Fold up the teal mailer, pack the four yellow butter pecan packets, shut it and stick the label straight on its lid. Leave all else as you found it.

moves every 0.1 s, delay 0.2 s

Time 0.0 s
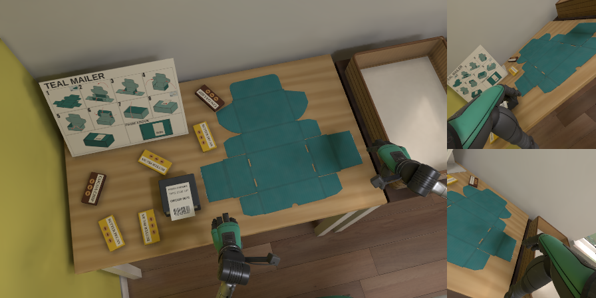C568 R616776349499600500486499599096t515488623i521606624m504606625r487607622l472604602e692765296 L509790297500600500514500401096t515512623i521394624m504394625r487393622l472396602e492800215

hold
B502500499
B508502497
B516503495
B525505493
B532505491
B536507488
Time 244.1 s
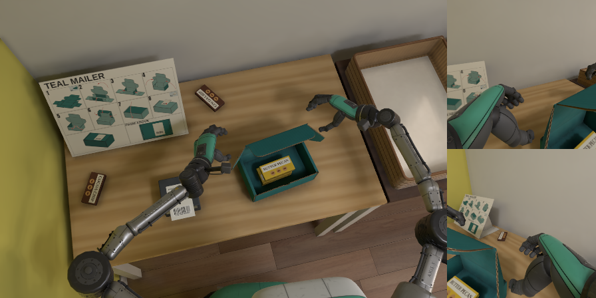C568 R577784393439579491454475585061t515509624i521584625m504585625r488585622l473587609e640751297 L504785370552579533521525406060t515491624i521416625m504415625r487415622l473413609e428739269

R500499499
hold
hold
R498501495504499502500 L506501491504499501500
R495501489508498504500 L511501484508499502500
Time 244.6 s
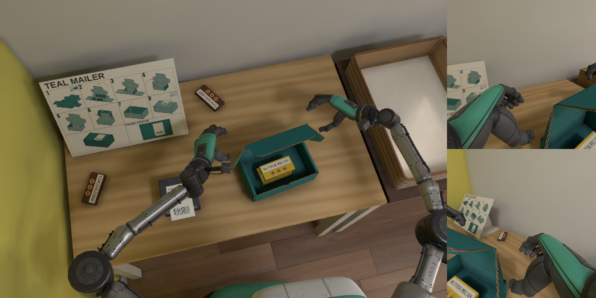C568 R577784393439579491454475585061t515509624i521584625m504585625r488585622l473587609e640751297 L504785370552579533521525406060t515491624i521416625m504415625r487415622l473413609e428739269

R492501485506497503500 L517500483506501501500
R489499486501496500500 L519499488501503500500
R485500489496496498500 L522500495497504499500
R483500490495496498500 L522501500495505499500e511492515
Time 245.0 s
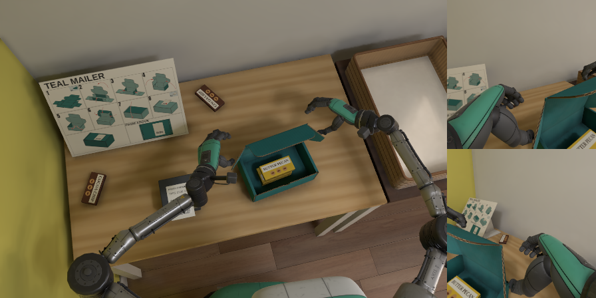C568 R575784389437577494452467582061t514509624i521584625m504585625r488585622l473587609e644753294 L509785365550578538521532408060t515491624i521416625m504415625r487415622l473413609e427742268

R481500491496495498500t501500501 L523500504495505499500e511490516
R483499491497495498500t502500501 L522499505497505499500e512492516
R489500494t503501501 L515501503t503500500
R495498498
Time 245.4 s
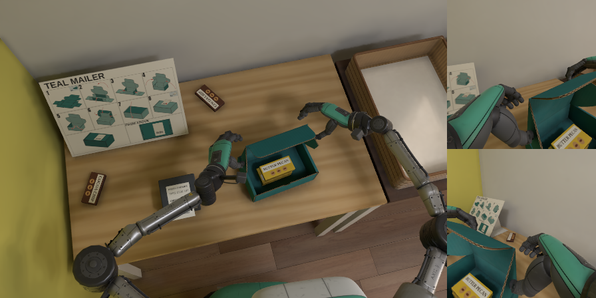C568 R568784385440579486446473580062t513508624i521584625m504585625r488585622l473587609e642751296 L518785365554579530515526405061t513491624i521416625m504415625r487415622l473413609e431739274

L501499500500500500500
Rt503502500 Lt504499500
Rt504503500
hold
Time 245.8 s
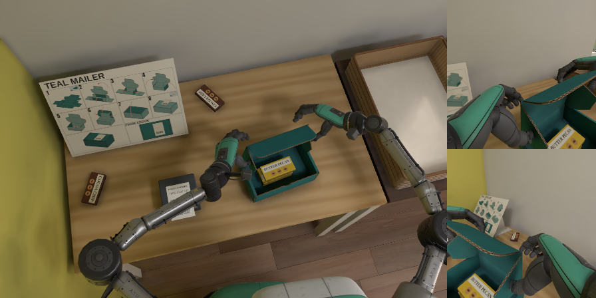C568 R567784384441579484445475580062t514508625i521584625m504585625r488585622l473587609e641751296 L521785366554579528513525404061t513491624i521416625m504415625r487415622l473413609e432739275

R502501496503499502500t502504500i500495501m500495501r500495500l500495500 L502501496503501501500t502494500i500505500m500505500r500505500l500506500
R505504489508498504500t501504500 L504504488508502502500t501495500
R508506483511497506500t501504500i500495500m500495500l500496500 L506507482512503503500t501495500m500505500
R509508482512496507500t501501500i500499500m500499500l500498500 L507509481513504503500t501495500m500501500
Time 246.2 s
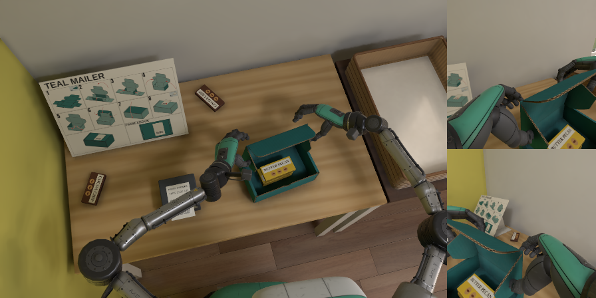C568 R567784383440579486444472578057t515510625i521582626m504583625r488582622l473584609e644753294 L521786365554579530512528405056t514489624i521418625m504418625r487418622l473416609e431741274

R508510484510497507500t501508499i500496499m500498499l500499500 L507510484512504502500t502487499i500506499m500502500
R506514486508497506500t502515498i500492499m500496499e510524484 L506513486510503501500t502479497i500511499m500505499
R504516487507498505500t502520497i500490499m500494499e506526485 L505516487509502501500t501503500i500499500m500501500
R504518489507498505500t501496501i500503501m500501501e503528486 L505518488509502500500t500510501
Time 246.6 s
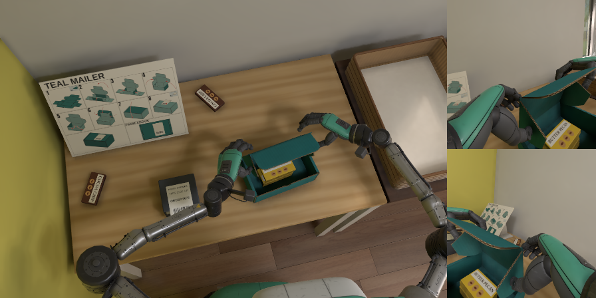C568 R570788377434575495444456570047t514516624i521577625m504579625r488580622l473581609e650761287 L523789358552575540506544410042t514479623i521424625m504421625r487420622l473419609e429748271

R503517490507498505500t501486502i500509501m500506501r500502500l500503500e501527487 L504518490509502500500t501518502i500493501m500495501r500498500l500497500
R503519491507497505500t501481501i500510500e498527489 L503518491508502501500t502514501i500494500
R502516493507497504500t501486500i500507500e496524490 L502516493508502502500t502510500r500498500
R503514494508498503500i500503499e496520491 L502515494507502504500
